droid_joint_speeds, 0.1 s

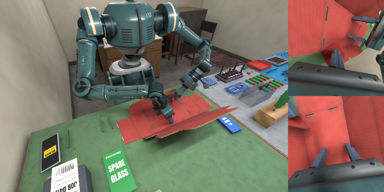R joints 51 20 -67 90 65 -76 -32, 446 13 820, -1 39 -92, 100 2 0, 60. L joints 27 55 -46 116 87 -62 40, 363 125 857, 0 -67 -74, 0 -74 67, 0. Torso joints 399. Base. Camera 797 -278 1330, -70 32 -64, 42 91 -1

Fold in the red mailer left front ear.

[0.00, 0.00, 0.00, -0.01, 0.00, 0.00, -0.01, 0.45, 0.34, -0.06, -0.03, -0.13, -0.07, -0.37, 0.16, 1.00, 0.000, 0.000, 0.000, 0.00]
